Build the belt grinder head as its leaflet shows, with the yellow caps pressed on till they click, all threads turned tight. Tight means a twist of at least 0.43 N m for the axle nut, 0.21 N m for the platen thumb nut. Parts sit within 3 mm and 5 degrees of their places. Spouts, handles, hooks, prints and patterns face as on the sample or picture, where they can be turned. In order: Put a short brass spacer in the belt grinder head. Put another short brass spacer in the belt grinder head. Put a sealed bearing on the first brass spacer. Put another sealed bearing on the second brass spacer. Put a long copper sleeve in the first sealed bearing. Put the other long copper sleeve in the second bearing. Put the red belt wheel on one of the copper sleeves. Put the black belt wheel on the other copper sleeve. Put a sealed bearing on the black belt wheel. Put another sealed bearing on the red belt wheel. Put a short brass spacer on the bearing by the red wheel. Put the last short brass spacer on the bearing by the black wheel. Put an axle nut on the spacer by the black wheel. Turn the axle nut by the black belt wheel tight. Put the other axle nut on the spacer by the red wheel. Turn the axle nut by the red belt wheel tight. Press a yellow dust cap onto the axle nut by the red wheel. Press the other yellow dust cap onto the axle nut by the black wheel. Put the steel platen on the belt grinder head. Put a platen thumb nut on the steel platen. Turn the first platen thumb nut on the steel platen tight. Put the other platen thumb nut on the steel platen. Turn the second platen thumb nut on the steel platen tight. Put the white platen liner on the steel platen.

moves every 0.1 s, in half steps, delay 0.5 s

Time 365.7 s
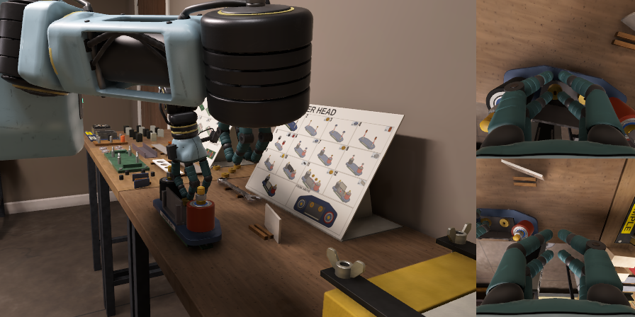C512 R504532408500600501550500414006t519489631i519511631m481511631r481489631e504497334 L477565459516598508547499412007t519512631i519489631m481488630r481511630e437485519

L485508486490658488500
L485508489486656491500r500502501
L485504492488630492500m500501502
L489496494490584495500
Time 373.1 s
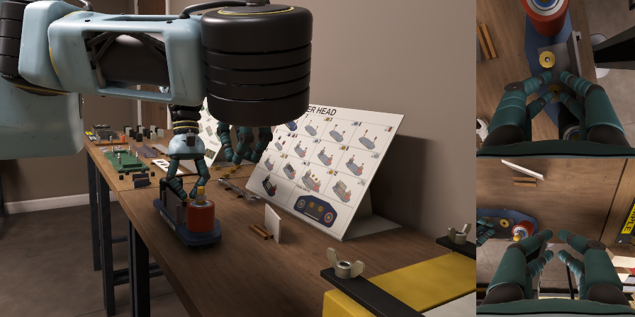C512 R504532408500600500550500414006t519489631i519511631m481511631r481489631e504497334 L474565453506595469402500481007t519512631i519489631m481489631r481512631e428482525

L498494494499496498500
L503494495501460502500
L507494499504420502500m500500501r500500501
L510496505507382505500r500499500
L509500508508362506500m500500499
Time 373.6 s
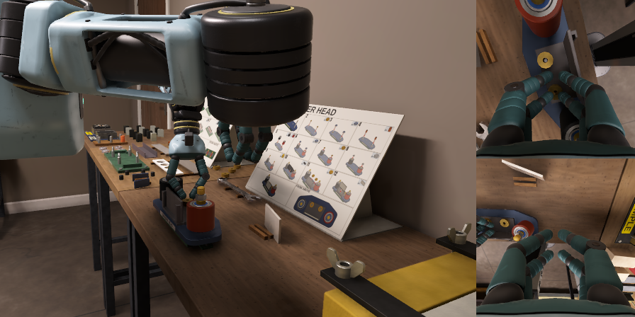C512 R504532408500600500550500414006t519489631i519511631m481511631r481489631e504497334 L474565453505595468402500483007t519512631i519489631m481489631r481512631e428482525

L512500511507350508500m500500499e534474465
L509500513507346508500
L506500516504344510500
L502500517502344511500
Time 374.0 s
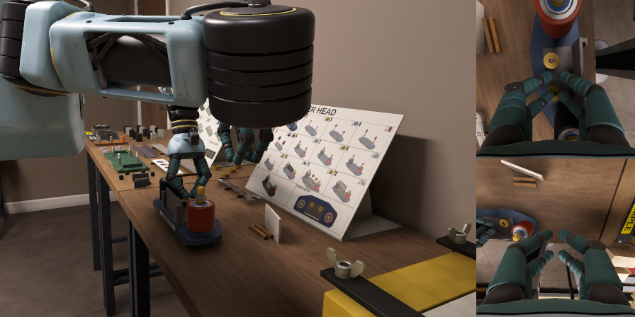C512 R504532407500600501550500414006t519489631i519511631m481511631r481489631e504497333 L476564453514596474413499450007t519512631i519489631m481489632r481512632e428479524

L497500518499344511500e533508468
L493500519498346510500e527508474
L489502518495346510500e518508484
L485504516494354508500
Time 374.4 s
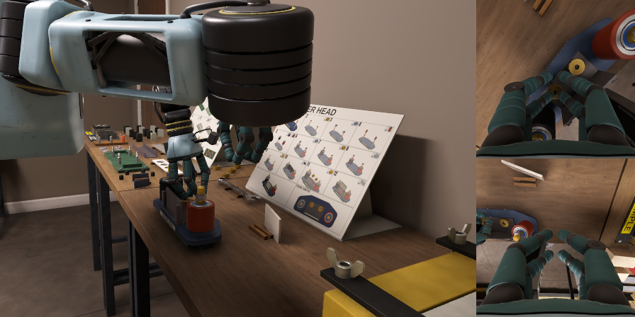C512 R504532408500600501550500414006t519489631i519511631m481511631r481489631e504496334 L478564456523597495480499402007t519512631i519489631m481489631r481511632e434476519

L486510512495394507500
L492516507498446501500
L499514498502518499500
L505510493505576496500
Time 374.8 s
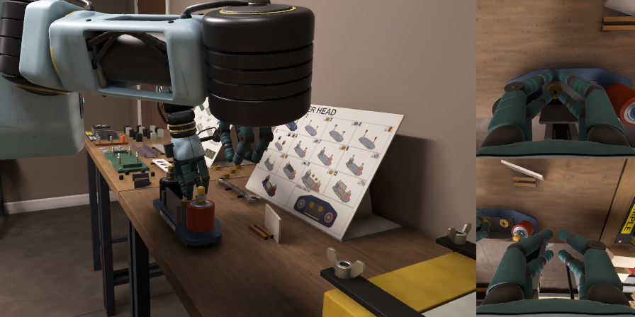C512 R504532408500600501550500414006t519489631i519511631m481511631r481489631e504496334 L477564459514599510562499422007t519512631i519489631m481489631r481511632e438477515

L508510488508618493500r500501500
L508508485508640491500e493488504
L504508483506652489500e483486514
L500508482504656486500m500500501e477488520
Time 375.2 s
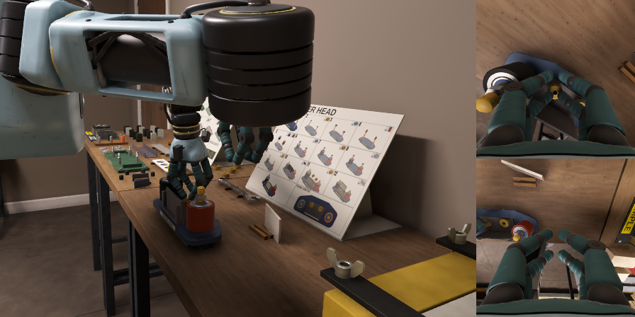C512 R504532407500600501550500414006t519489631i519511631m481511631r481489631e504496333 L476566460507599512588499453007t519512631i519489631m481489631r481511631e439479515

L497508481501658486500r500501501e471494528
L493508482498658486500e467498532
L491508484494658487500m500500502e465504533
L487508485492658488500r500502502
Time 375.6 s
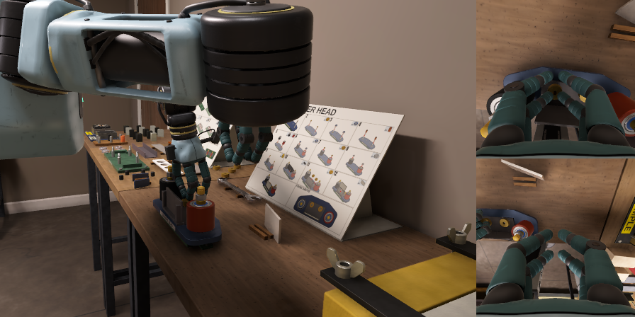C512 R504532407500600501550500414006t519489631i519511631m481511631r481489631e504497334 L478565458518598507538499407007t519512631i519489631m481489630r481511630e438477515

L485508489488656489500
L484506490486648491500
L488500492488608495500
L493494495492556497500
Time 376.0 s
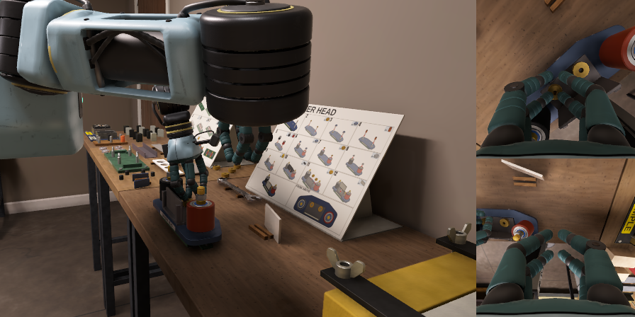C512 R504532408500600501550501414006t519489631i519511631m481511631r481489631e504497334 L477565455522597488453500412007t519512631i519489631m481489630r481511630e433475520

L500494497499486498500m500498501
L507494499503428500500
L510496502507386502500r500500499
L509500508508362506500m500500499e525460468
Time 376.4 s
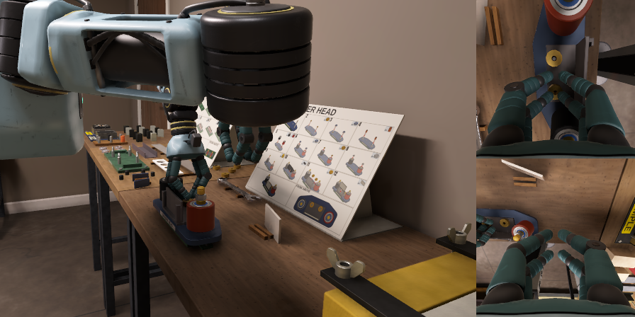C512 R504532408500600501550500414006t519489631i519511631m481511631r481489631e504497334 L475565453508595471404499472007t519512631i519489631m481490631r481511631e429479524

L509500511507350508500r500499499
L509500513505346509500
L506500516504344510500
L503500519502344511500e535500464
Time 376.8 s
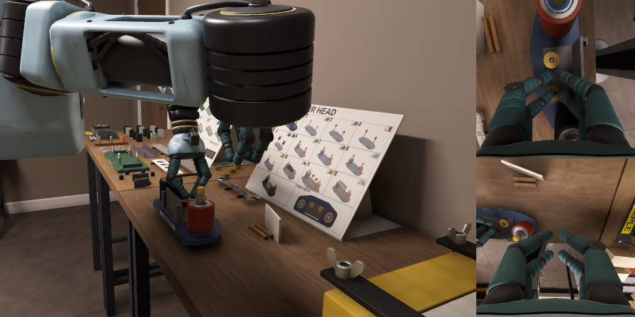C512 R504532408500600501550500414006t519489631i519511631m481511631r481489631e504497333 L476564453514596474413499450007t519512631i519489631m481488632r481512632e429477523

L497500521499344511500
L493500519498344510500
L489502518495346510500
L485502516494354508500e512510490
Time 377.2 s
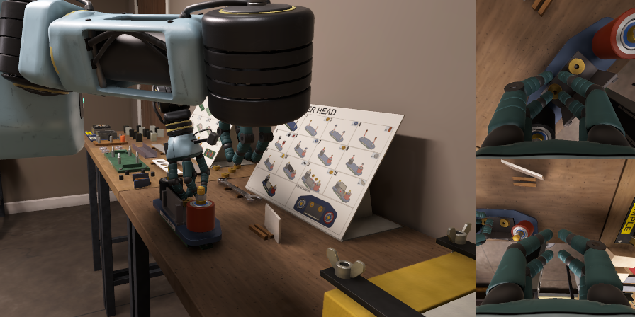C512 R504532407500600501550500414006t519489631i519511631m481511631r481489631e504496334 L478564456522597494480499402007t519512631i519489631m481489631r481512631e434473518

L488500510495394507500
L491500505498440504500
hold
hold
